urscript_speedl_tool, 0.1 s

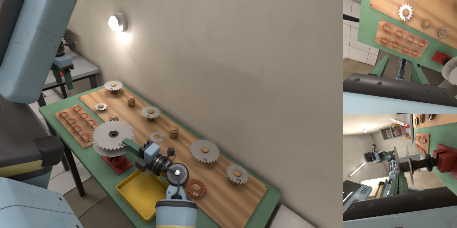R -103 507 459, -83 -5 55, -4 100 4, 1. L -386 431 684, 1 100 0, 83 0 -56, 60. Base. Camera 652, 6 62 78, 100 -10 0

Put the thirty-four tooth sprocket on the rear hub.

speedl(in_tool([0.011, 0.007, 0.005, 0.00, 0.00, 0.00]), a=5) # right
rq_move(255) # right
speedl(in_tool([0.000, 0.000, 0.000, 0.00, 0.00, 0.00]), a=5) # left
rq_move(115) # left
set_base([0.000, 0.000, 0.00])
